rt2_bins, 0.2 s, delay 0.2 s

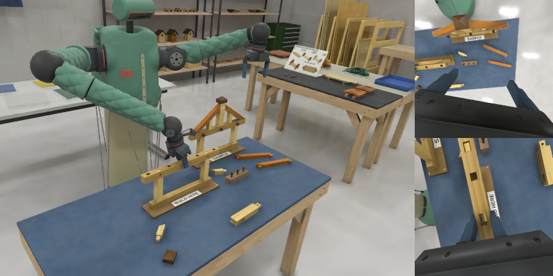R 729 94 921, -10 33 -94, 94 33 1, 28. L 530 530 1252, 0 0 -100, 0 100 0, 110. Base. Camera 1867 -348 1651, -81 39 -44, 40 91 8

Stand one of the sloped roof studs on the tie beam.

0 128 128 128 128 128 128 155 128 128 128 128 128 128 0 128 128 128
